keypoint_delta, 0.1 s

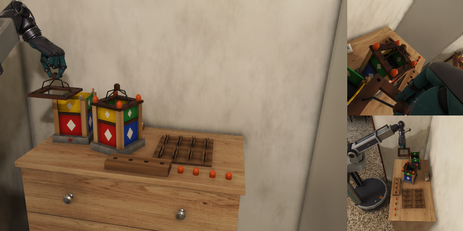R -413 249 1138, -1 100 2, 99 1 -12, 16, tips 15 31 122, 23 62 123, 6 62 123, -8 28 65, -17 31 57. Base. Camera 1492, 1 33 95, 100 -3 0

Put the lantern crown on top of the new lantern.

R511495550516501498487500502t500509497i500498499m500494498r500500499l501500501
